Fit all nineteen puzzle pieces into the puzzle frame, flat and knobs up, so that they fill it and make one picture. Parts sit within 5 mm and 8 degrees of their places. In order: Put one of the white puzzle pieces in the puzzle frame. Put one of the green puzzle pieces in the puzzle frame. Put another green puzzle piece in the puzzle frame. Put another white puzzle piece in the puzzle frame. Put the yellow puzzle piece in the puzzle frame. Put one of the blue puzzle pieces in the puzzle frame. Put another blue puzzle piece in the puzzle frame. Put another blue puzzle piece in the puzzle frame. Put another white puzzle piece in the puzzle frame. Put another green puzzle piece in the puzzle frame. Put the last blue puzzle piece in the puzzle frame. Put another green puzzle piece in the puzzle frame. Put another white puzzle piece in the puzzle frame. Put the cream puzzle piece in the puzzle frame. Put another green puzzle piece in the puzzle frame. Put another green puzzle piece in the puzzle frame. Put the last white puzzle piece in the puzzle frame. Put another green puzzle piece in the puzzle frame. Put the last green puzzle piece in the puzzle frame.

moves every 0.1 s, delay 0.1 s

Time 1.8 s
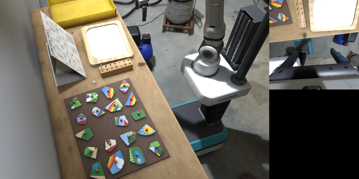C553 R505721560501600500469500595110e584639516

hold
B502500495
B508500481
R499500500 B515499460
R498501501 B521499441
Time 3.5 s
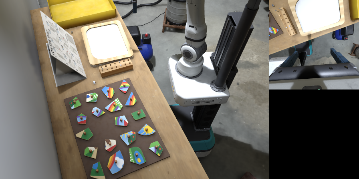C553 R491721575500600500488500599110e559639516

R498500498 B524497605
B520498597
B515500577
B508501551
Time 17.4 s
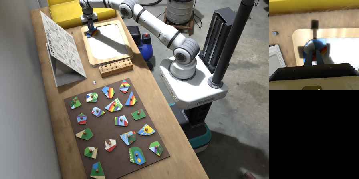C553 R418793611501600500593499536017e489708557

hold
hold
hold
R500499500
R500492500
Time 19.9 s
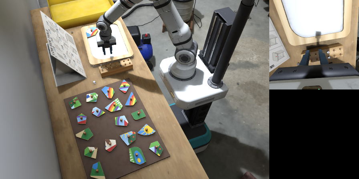C553 R456775529500600500598500519029e521649511

R524500451499503499500
R524500451499503500500
R523499451499503500500
R523499451500503500500
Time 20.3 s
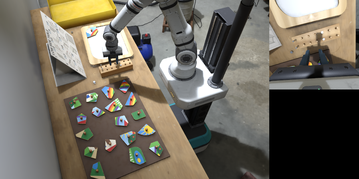C553 R466775508500600500599500514029e528645502

R523500451500503500500
R523500450499503500500
R523500450499503499500
R523499451499502499500
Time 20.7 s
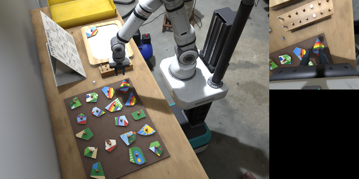C553 R476775486500600501600500510029e535643494

R523499451499502500500
R523499450499503500500
R524500450499503499500
R523500450499503499500
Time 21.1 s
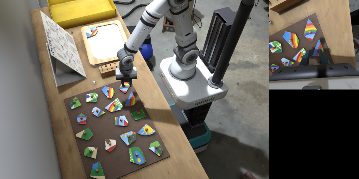C553 R487774464500600501600500506029e539642487

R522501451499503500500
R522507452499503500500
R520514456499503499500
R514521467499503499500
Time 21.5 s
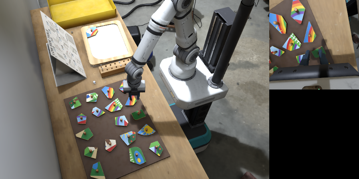C553 R495776446500600500600500502029e540643480

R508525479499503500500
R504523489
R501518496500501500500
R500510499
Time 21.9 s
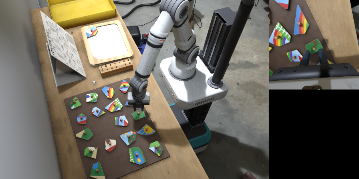C553 R500785436500600500600500498029e535647470

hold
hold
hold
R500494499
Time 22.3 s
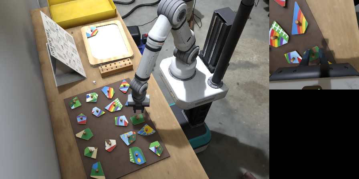C553 R500788435500600500600500498029e534649468

R500489497499501500500
R497492488499503500500
R495499481500505500500
R495507483501506500500
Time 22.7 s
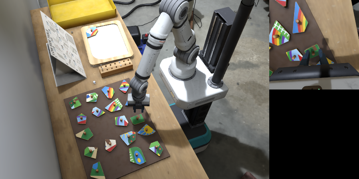C553 R499785432500600499600500494029e534649468

R498509491500506500500
R500506498
hold
hold
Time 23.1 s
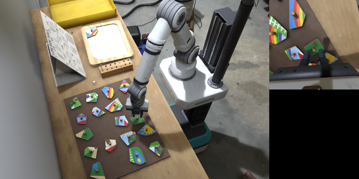C553 R498788428500600500599500488029e533650465

R500500500
R500501500
R500508500
R499515500
R499517499
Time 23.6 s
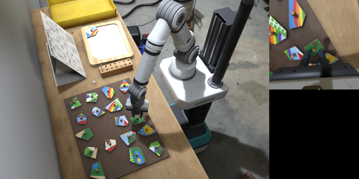C553 R498790429500600500599500488029e530652463

R500513499
R501507500
hold
hold
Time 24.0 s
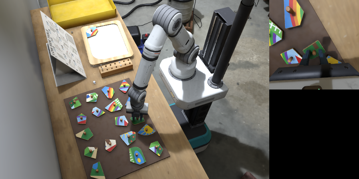C553 R498795428500600500599500488029e528654460

hold
R500500500500500500470
hold
hold
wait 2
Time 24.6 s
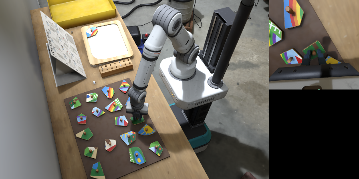C553 R498795428500600500599500488013e528654460

hold
hold
hold
R500496500
R500489500
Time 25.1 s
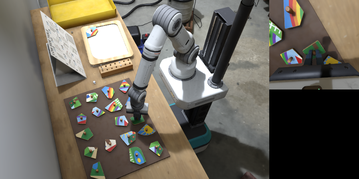C553 R498795428500600500599500488011e529654461

R500480501500499500500
R499471503500496500500
R498465508500492500500
R496461517500489500500
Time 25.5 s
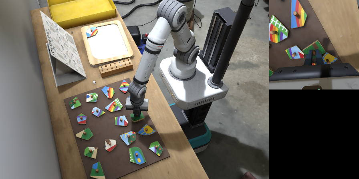C553 R497783430500600499600500494011e535648469

R494464528501487500500
R491473539501486500500
R489485546500486500500
R488495549500486500500
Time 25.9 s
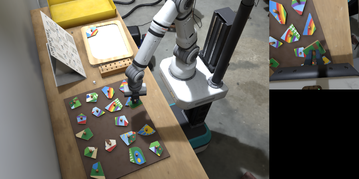C553 R494771446500600499599500515011e543642483

R487499551501486500500
R487500551501486501500
R488501552501486501500
R488501552501486500500
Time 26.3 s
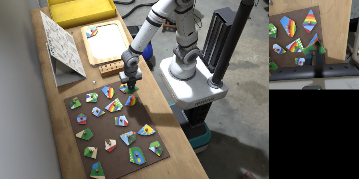C553 R489771468500600499593500536011e544640491

R489501552501486500500
R489501552501486500500
R490501552501486500500
R491501552501486500500
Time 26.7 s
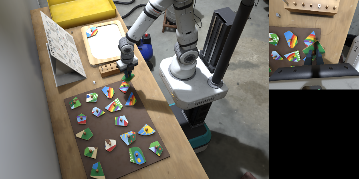C553 R485771490501600499584500555011e543640498

R491501552501486500500
R492500553501486500500
R492501553501486500500
R493501553501486501500
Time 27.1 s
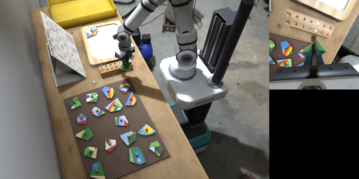C553 R482771513501600499570500571011e541641504

R494501553501486501500
R495501553501486500500
R494500553501486500500
R494501553501486500500
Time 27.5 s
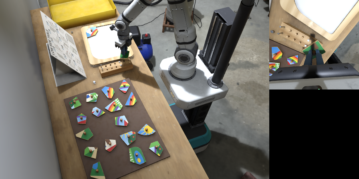C553 R480771536500600499553501585011e537643513

R495504552501486500500
R495509549501486500500
R496516541501486500500
R497522529501486500500
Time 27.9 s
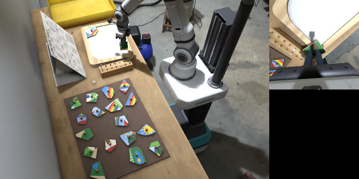C553 R478775556501600499534501594011e531647523

R498523517501487500500
R498520508501490500500
R499513503501494500500
hold
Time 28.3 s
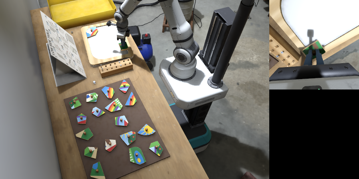C553 R477783561501600500520500598011e525651528

hold
hold
R499506500
R498512499
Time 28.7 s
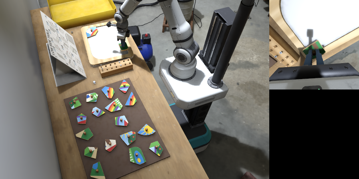C553 R477783561501600500519500598011e525651528

R498515499
R499515500
R501513500
R501511500
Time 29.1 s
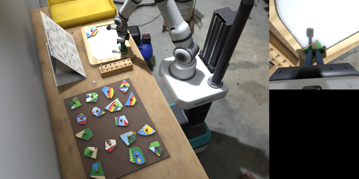C553 R477790561501600500519500598011e520654531

R502509499
R502506499
R502503499
hold
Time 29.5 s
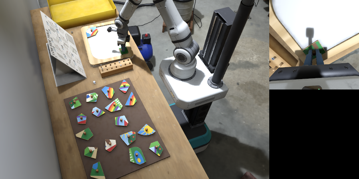C553 R477793561500600500519500598011e518655532

hold
R501502499500500500519
hold
hold
hold
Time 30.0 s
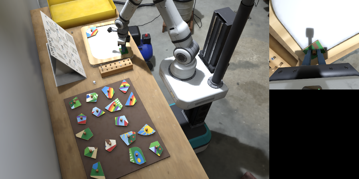C553 R478794560501600500519500598028e518656532

hold
hold
R500499500
R500492500
R500483500
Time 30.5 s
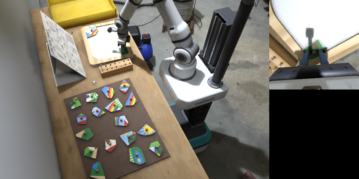C553 R478793560500600500519500598030e518655532

R498473496
R494468491
R486469479
R478474467
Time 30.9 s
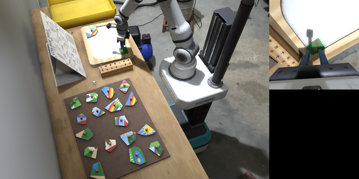C553 R476781558500600501519499598030e526649524

R473484458
R471493455499499500500
R469499454
R469500453
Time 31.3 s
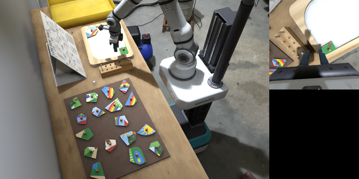C553 R465775542501600501519499598030e524648517

R469500453500499500500
R470501454
R470501454
R470500453
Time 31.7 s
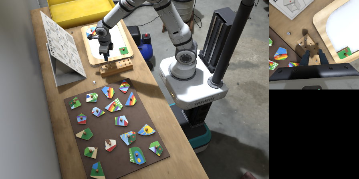C553 R452775522501600501518499598030e517651509

R470500453499499500500
R469500454
R469500454
R470500453
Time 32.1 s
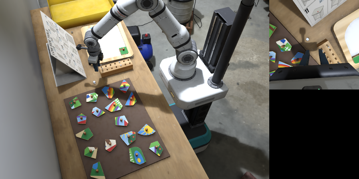C553 R436775499501600501517499599030e506657498

R470500453499499501500
R470500454
R470500454
R470501454
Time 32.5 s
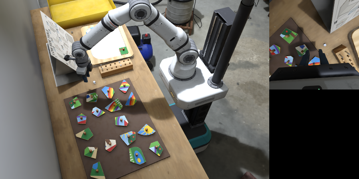C553 R423775479501600501516499599030e498665489

R471506456
R473512460499499500500
R480520470
R487526480500499501500
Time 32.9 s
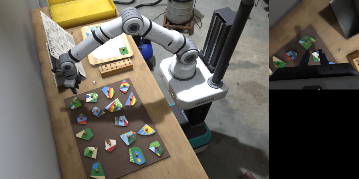C553 R411778462501600500516499599030e491675481

R494524491
R497517496
R500509499
hold
